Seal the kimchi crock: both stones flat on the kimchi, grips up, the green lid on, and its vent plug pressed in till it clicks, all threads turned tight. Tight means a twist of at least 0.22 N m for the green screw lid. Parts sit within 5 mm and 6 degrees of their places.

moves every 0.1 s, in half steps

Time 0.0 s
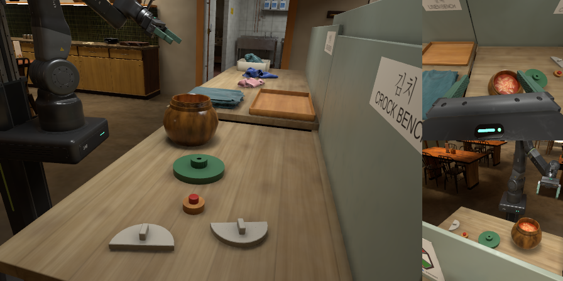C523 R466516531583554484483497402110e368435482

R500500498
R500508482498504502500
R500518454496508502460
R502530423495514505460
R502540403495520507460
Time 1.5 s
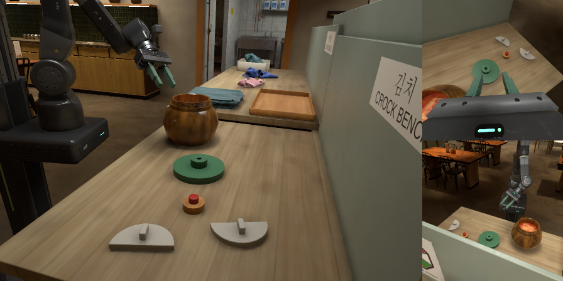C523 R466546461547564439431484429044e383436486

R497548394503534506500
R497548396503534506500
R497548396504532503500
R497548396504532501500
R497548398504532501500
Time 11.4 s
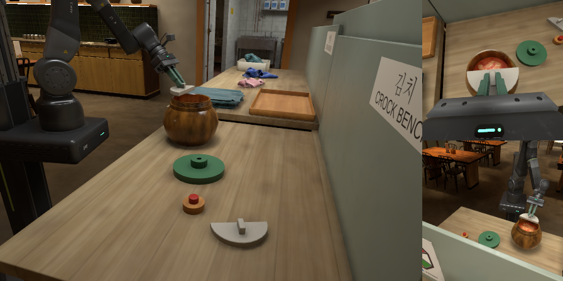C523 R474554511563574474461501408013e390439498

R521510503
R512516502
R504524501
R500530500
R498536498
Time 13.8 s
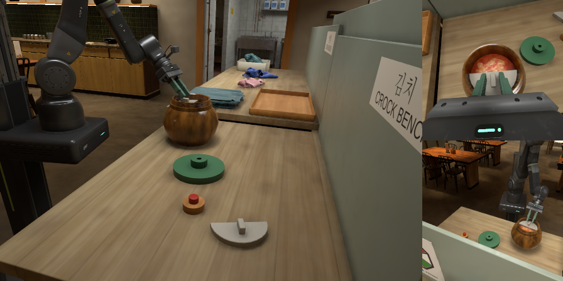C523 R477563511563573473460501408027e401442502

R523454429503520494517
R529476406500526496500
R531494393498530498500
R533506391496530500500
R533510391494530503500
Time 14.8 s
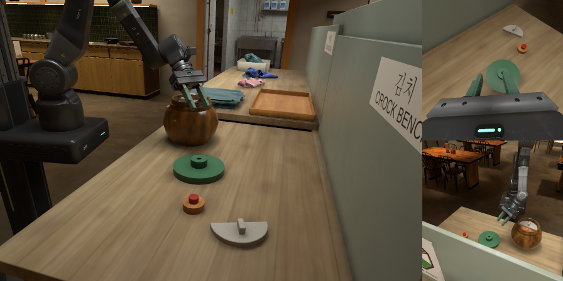C523 R493561461543572446423499437044e416447487

R529522394496526502500
R529524396496524500500
R529526396498524500500
R530528398498524500500
R528530398498522498500
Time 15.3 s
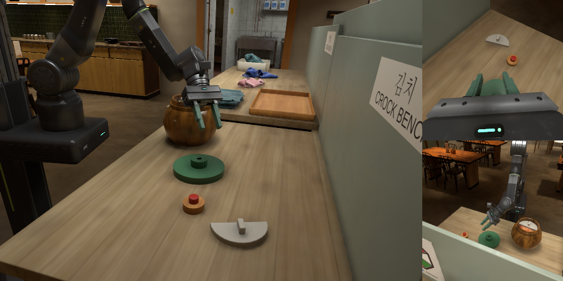C523 R502569430526572435409496459044e432456477

R528530398496520499500
R530530398498520498500
R530534400498520496500
R528536402498520496500
R528538402498518496500
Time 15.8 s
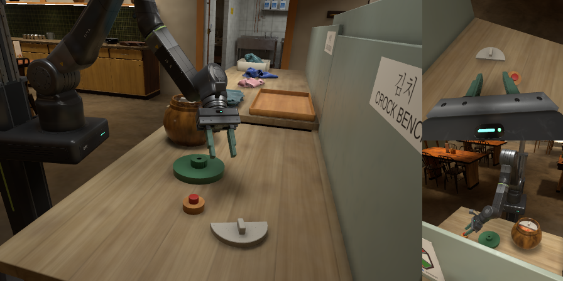C523 R510578402515570430403497477044e445469463

R528540404498516496500
R528544404496516497500
R525548410496514497500
R520552421498512496500
R515544442498510496500
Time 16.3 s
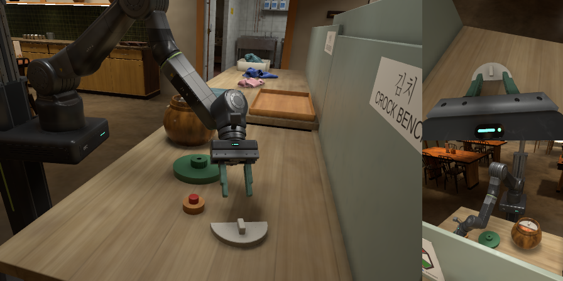C523 R517590377506569428400500491044e455487449

R508530467
R502514488500502500500
R498506498
hold
hold
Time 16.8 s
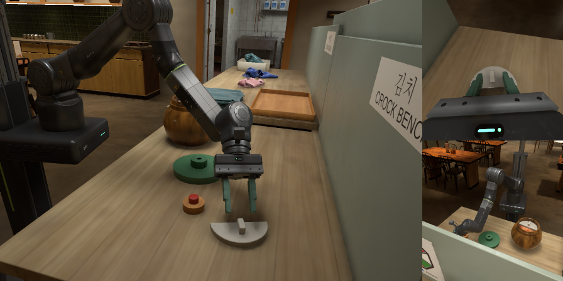C523 R519595372504569427400500494044e457493446

R500498500
hold
hold
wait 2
R497496504
hold
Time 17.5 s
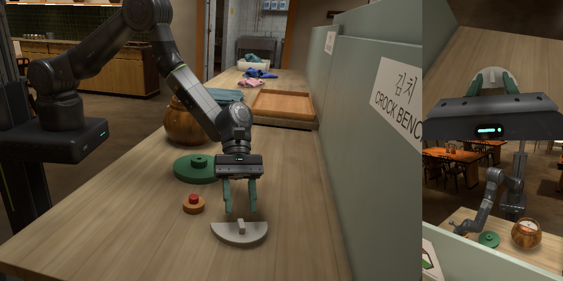C523 R519595372504569427400500494044e457493446

R499496504
hold
hold
R499510492
R502520484
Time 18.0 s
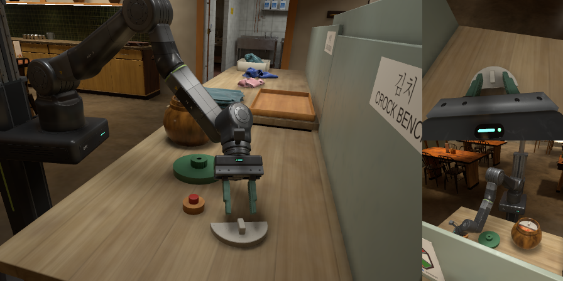C523 R519597371504569427400500494044e457493445

R502528482
R502526488
R501520494
R500512498498498500500
hold
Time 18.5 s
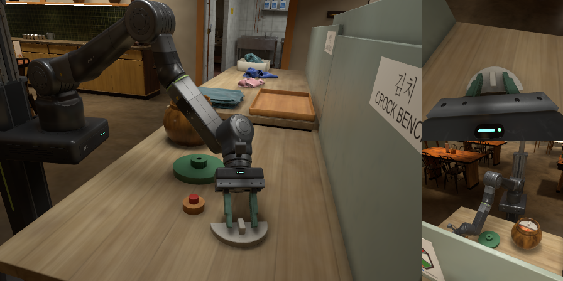C523 R519602369505568427400499493044e459499443

hold
hold
R498498502500500498460
R498498502500500498460
R498498500500500500460
hold
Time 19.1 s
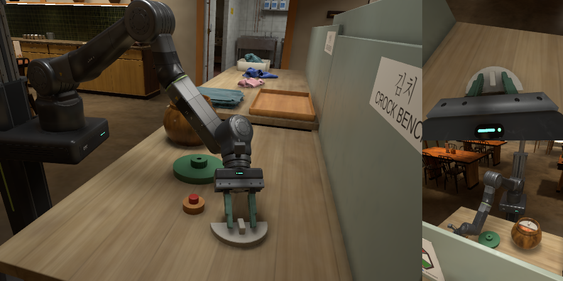C523 R519602369505568427400500493040e459499442

R500498502500500500471
hold
hold
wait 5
R497470504
R493440511500498498500
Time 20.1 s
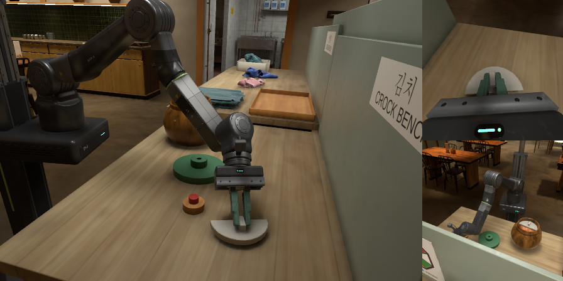C523 R519599369505568427400500493013e458498443

R486418532500496498500
R477418557500492500500
R471424574498488502500
R466434581499488504500
R465444587500486504500
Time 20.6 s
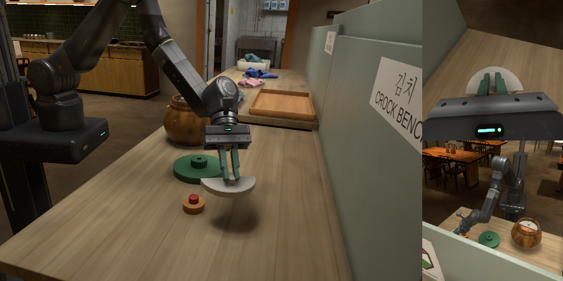C523 R512580386511568428401499483013e449477453

R463448591500484504500
R463452593500484504500
R464454595500484504500
R464458595500482504500
R462460596500482502500
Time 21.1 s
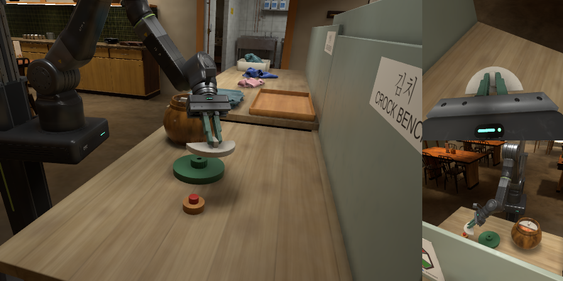C523 R503568411521569430405496468013e435460467

R464464597500480502500
R464466599500478502500
R464466599500478500500
R464468599500478500500
R466470599500476500500
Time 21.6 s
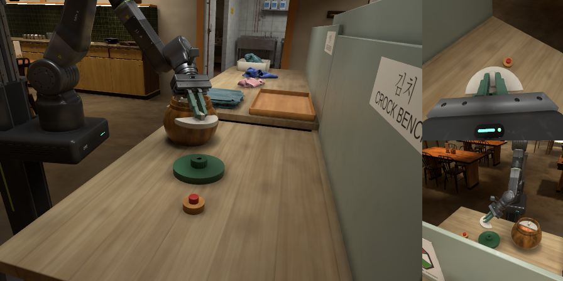C523 R493559437534569436414495449013e420448479

R468472601500474498500
R469472603502474498500
R467474603502472498500
R469476605502470498500
R471478604501470496500
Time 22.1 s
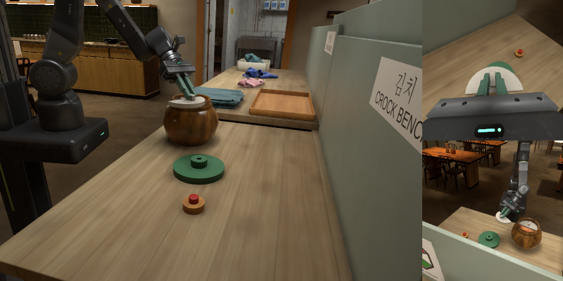C523 R485552465551568448430498429013e403441487

R473482606501470496500
R473484608501468496500
R475488610502468498500
R479492609504468498500
R491504602502472500500
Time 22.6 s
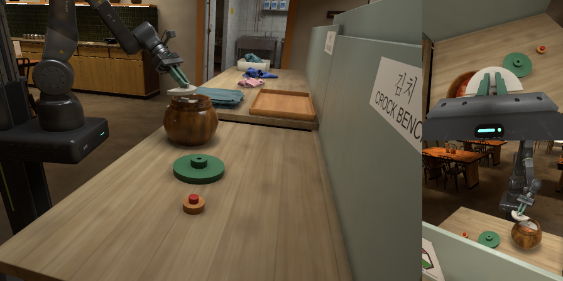C523 R479550491564567463450500413013e391438492

R501512587500476502500
R507516556500486502500
R509512525
R507506507
R502502502500498500500
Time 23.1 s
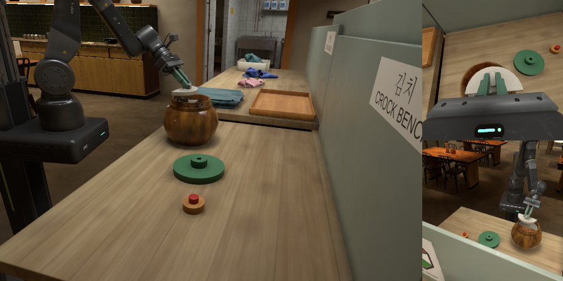C523 R480553504567568471460500408013e394439496

R500500500
hold
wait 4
R500500496
hold
hold
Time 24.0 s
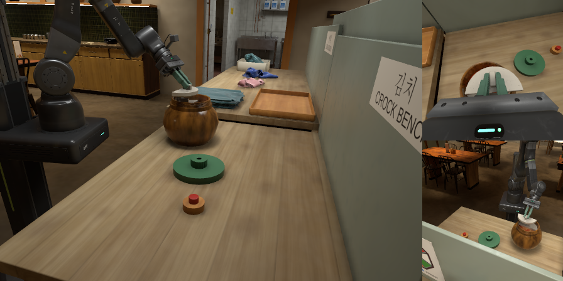C523 R480553504567568471461500408013e395439496

hold
R514498502
R533498506
R541504509
R537506507
R525510505
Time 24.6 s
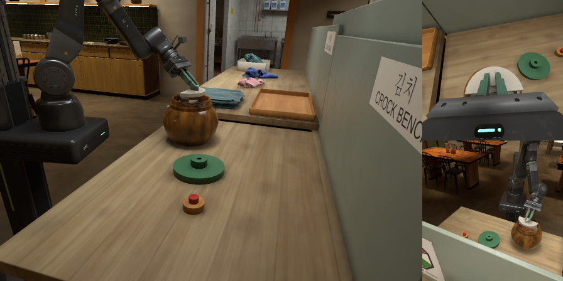C523 R487554505567568471461500408013e401441498

R512516502
R504524501
R500532500
R498536498
R498538496
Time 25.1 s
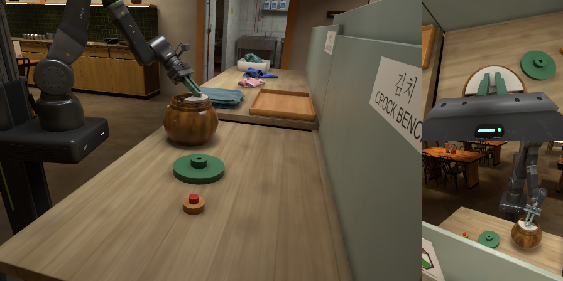C523 R490562506567568471461500408013e409445501

R500534498
R498526498
R498516498
R498508498
R498504496
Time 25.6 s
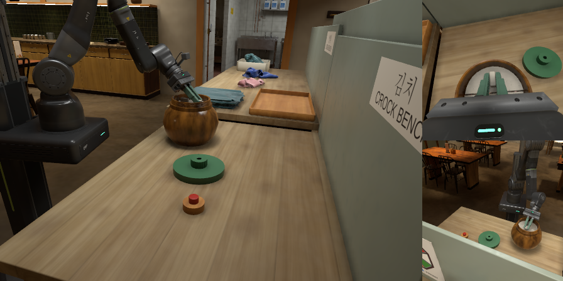C523 R490568506567568471461500408013e415448502

hold
hold
R498502498500500502514
hold
hold
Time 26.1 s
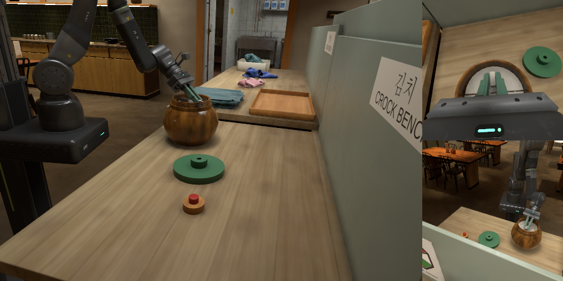C523 R490569506567568471461500408022e415448502

hold
R498496498500500500500
R498474498
R497452494500500498540
R495438472501504496540
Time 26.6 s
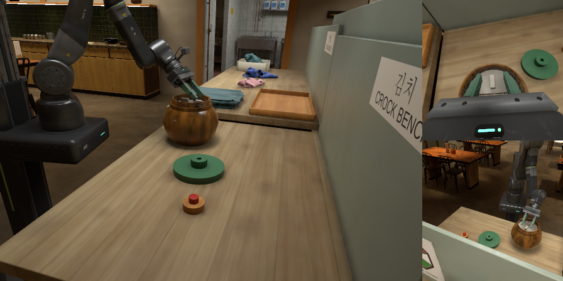C523 R490562505568568471461500408060e411446501

R491440443503510492531
R487460415505516491500
R485486397503520496500
R486508389502520500500
R488522391500522502500
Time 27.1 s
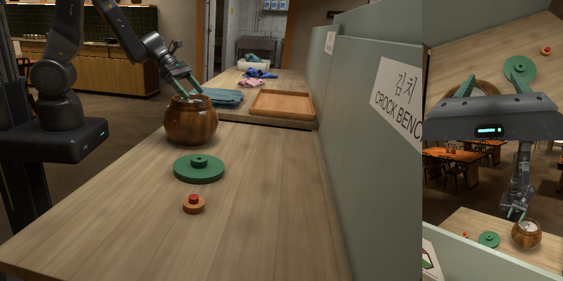C523 R487556483566566464448505414080e403441489

R493536394501522506500
R496548400501520508500
R500562407503518508500
R502574417503516510500
R507582429503514512500
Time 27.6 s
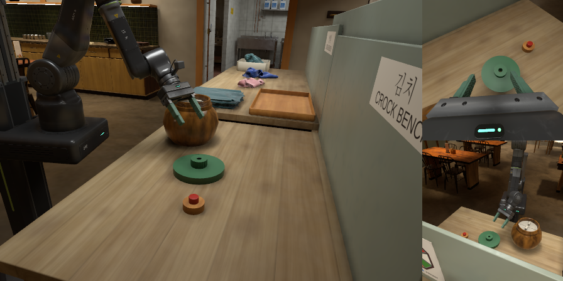C523 R487573455553572454433502426080e418447478

R513588442505510511500
R515588456507508509500
R512580466505504507500
R508552481503502506500
R505526491
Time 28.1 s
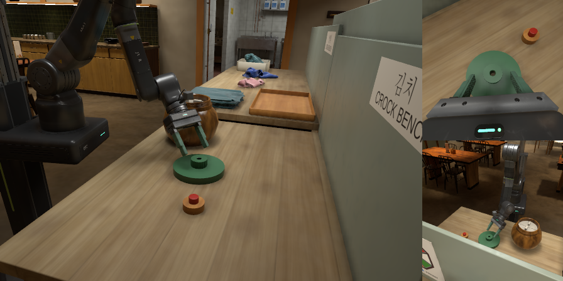C523 R491592445545577455429500429080e436460467

R502508498502500502500
R500502500
R498500500
hold
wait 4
R498498502
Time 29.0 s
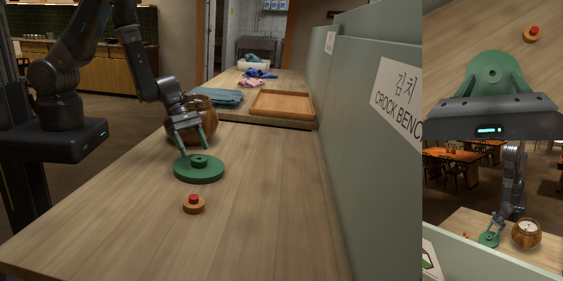C523 R491594445544578456429500429080e437461466

hold
R498498502
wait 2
R505510493
R510520487
R512528486
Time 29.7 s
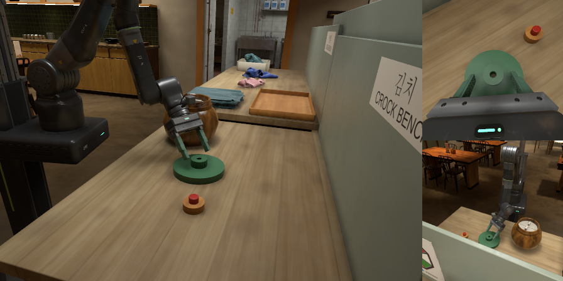C523 R493596444544578456429500429080e439463465

R509526489
R505520493
R502512498
hold
hold
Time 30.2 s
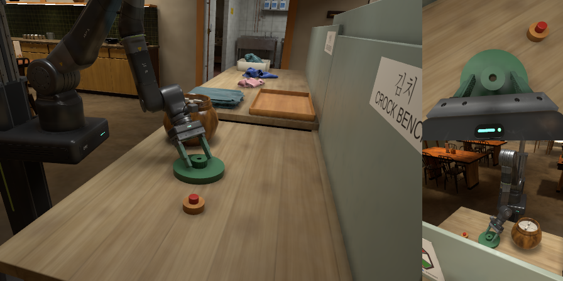C523 R494601442544578456429500429080e443468463

R498498500500500498460
R498498500500500498460
R498498500500500500460
hold
R498498500500500500460
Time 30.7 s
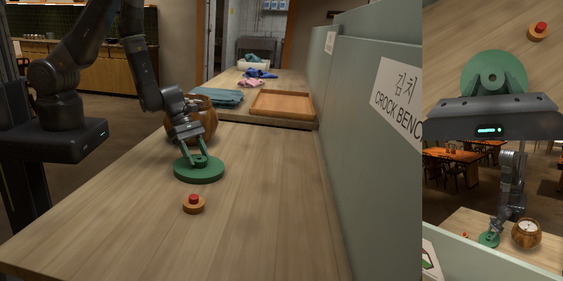C523 R494601442544578456429500429051e443468463

R500500500500500500460
R498498500500500500490
R498498500500500500490
R498498500500500500490
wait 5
R500470502498500498500
R498438502497500494500
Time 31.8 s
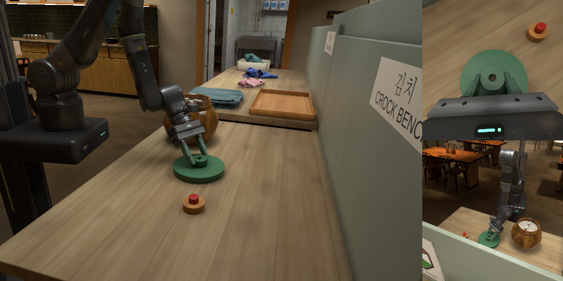C523 R494599442545577455429500429051e442466463

R495410505495502491500
R491396511493504489500
R488390520493504489500
R481392529493502489500
R473400542495500491500
